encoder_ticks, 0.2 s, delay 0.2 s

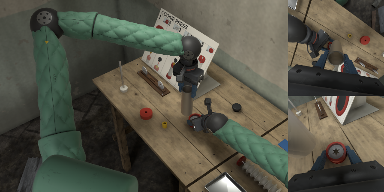R joints 96 9 -104 100 -105 28 -156, 685 357 27, 15 75 -64, 98 -19 0, 60. L joints -24 127 30 117 121 -76 59, 641 369 215, -1 -1 -100, -31 95 0, 47. Torso joints 485. Base. Camera 34 -368 1117, 35 63 -69, 84 -54 -7
3143,2146,865,3182,857,2363,268,60,1770,3498,2392,3379,3424,1188,2714,47,485,0,0,2048

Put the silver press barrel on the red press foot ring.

3143,2145,864,3182,855,2365,271,50,1700,3528,2403,3337,3406,1230,2704,38,486,0,0,2049
